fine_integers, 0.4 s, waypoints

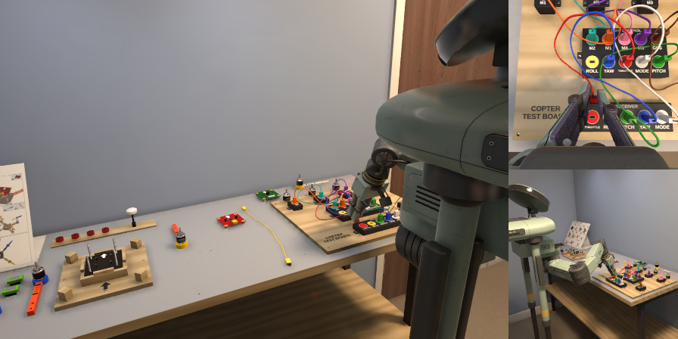R 624 -139 58, 43 0 -90, -1 -100 0, 13. Base. Camera -170 516 539, 88 -35 -31, -39 -92 -5
62410,-13916,5803,30614,-214,6961,1295,0,0,0

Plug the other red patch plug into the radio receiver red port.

62361,-13797,5519,31447,-190,239,1011,-5,1,1
